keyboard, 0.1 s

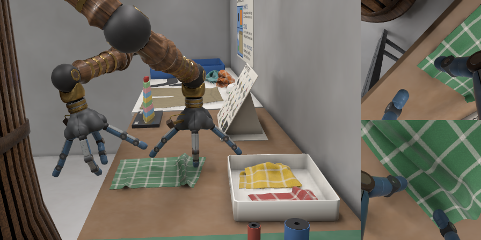R 31 484 1319, 0 100 0, 2 1 100, 64, tips 0 -42 178, 146 0 157, 0 42 179, -146 0 157. L -263 444 1185, 27 96 -1, 3 0 100, 65, tips 0 42 179, 144 0 160, 0 -42 179, -146 0 158. Base. Camera 522, -1 26 97, 100 4 0

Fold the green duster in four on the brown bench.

R> a1 f2 x1
